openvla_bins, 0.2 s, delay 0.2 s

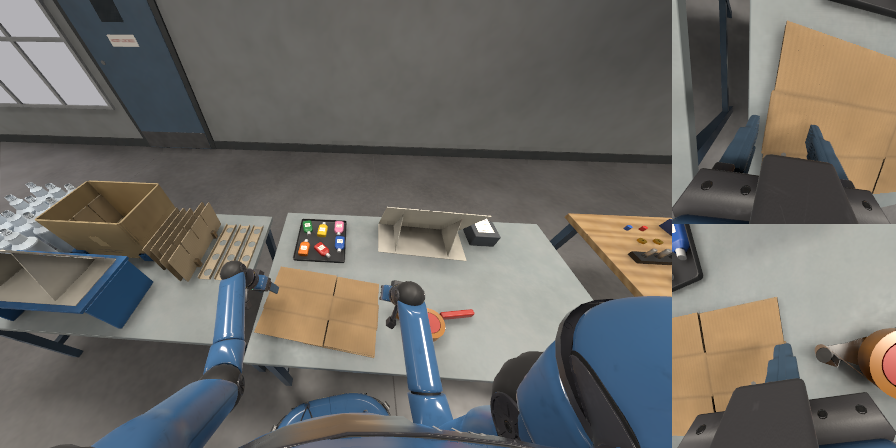R 192 265 830, -5 31 95, 98 21 -2, 0. L -273 263 905, 25 49 84, 96 -2 -27, 60. Base. Head -9 47. Camera 910, 0 -68 -73

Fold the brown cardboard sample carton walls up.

128 154 136 112 129 129 0 128 127 128 128 129 129 163 128 128 128 128 128
